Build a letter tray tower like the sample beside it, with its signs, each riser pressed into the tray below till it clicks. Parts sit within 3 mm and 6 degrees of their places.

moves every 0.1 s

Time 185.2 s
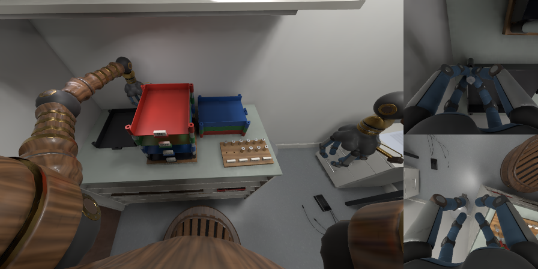C554 R651638319509599490410512543038t500471679i528500679m500529679r471500679e675565225 L392666439501600500575500434013t500517678i517501678m500484678r484500677e377580336 E505554

L499508499
L499510499
L499512499
L499512499
L500513499t501483489
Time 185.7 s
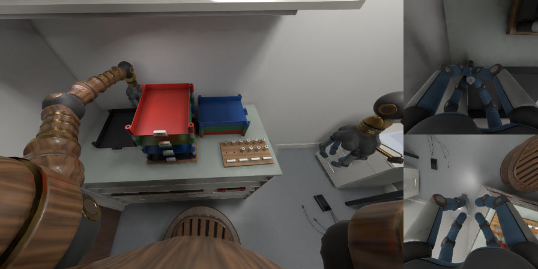C554 R651638319509599490410512543038t500471679i528500679m500529679r471500679e675566225 L391672439501600500575500434013t500517678i517501678m500484678r484501677e379583337 E505554

L500513499
L499514499500500501500t501481488i476500485m502524484r521502487
L499513499i472499481m500528481r526500483
Lt500479486i469499478m500531478r529499480
hold
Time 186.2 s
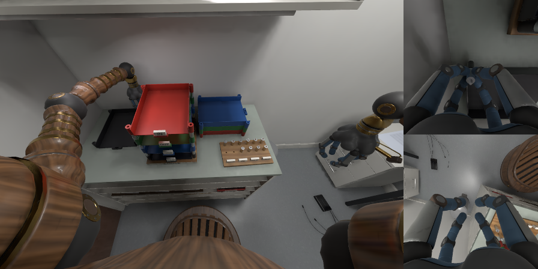C553 R650638319508599490410512543038t500471679i528500679m500529679r471500679e674566227 L391673440500600500575500434012t500516677i516501677m500484677r484500676e379584338 E505554

L499511499t500484491i476500485m500524485r522500486
L499507499t500494497i491500496m500509496r508500496
L499503499t500501500i501500500m500499500r499500500
L499502499t500501500i501500500m500499500r499500500
L499500498t500501500i502500500m500498500r499500500
L499489498t500502500i502500500m500498500r499500500
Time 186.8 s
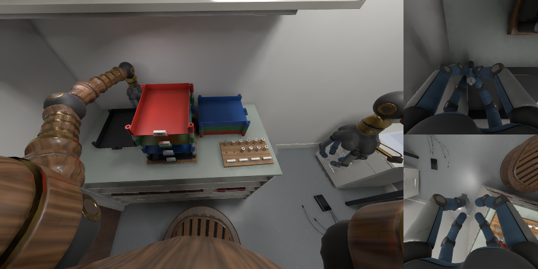C554 R651638319509599490410512543038t500471679i528500679m500529679r471500679e675565225 L392673439500600500575500434017t500519678i519501678m500482678r482501677e379583337 E505554

L499476498t500506500i506500500m500493500r494500500
L499464498t500513499i512499500m500487500r486500500
L499458496501500499500t500513500i513499501m500486501r485500501
L498454488504498496500t500509501r490500502e476484484
L497453478506496493500e463489470
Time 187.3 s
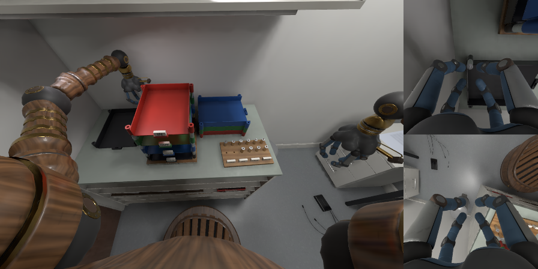C554 R651638318509599490410512543038t500471679i528500679m500529679r471500679e675565225 L391654437502600503576501435045t500533678i531500679m500469678r468501678e371574332 E505554

L495455469509495490500i502500500r498499501
L496458463510495489500i501500500
L497461459510495489500
L500463459509496489500
L503465458508497489500
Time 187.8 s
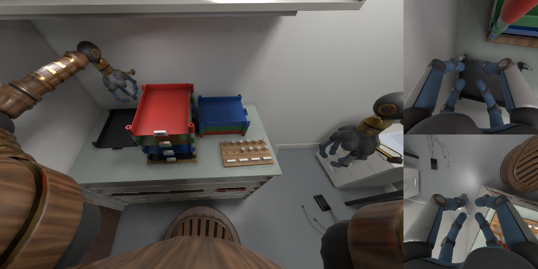C554 R651638319509599490410512543038t500471679i528500679m500529679r471500679e675566225 L391631418518596523582499442048t500534679i533500679m500467679r466500679e347572303 E505554

L505465458508497491500
L507466458507498492500
L510466457506499493500
L514467458505499495500
L518468459503500496500e491500470
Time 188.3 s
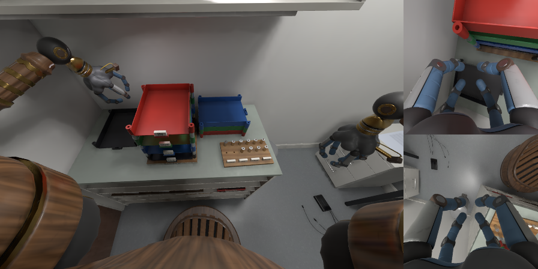C554 R651638319509599490410512543038t500471679i528500679m500529679r471500679e675566226 L397612396527589537584497445048t500534679i533500679m500467679r466500679e336573277 E505554

L524470461502501498500
L529472464501501499500
L534473468
L539476471499501500500
L544479475498501500500
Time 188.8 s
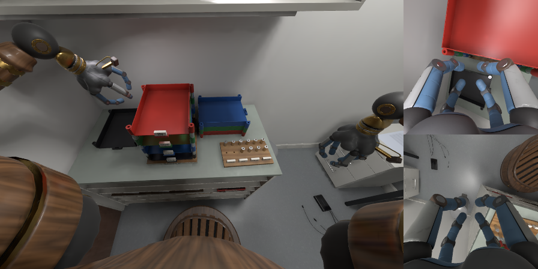C554 R651638319509599490410512543038t500471679i528500679m500529679r471500679e675566226 L413597378528588539583498445048t500534679i533500679m500467679r466500679e333566270 E505554

L548482479497501500500
L551486484496501501500
L552488487495501501500
L553491489494501501500
L553493491494501501500
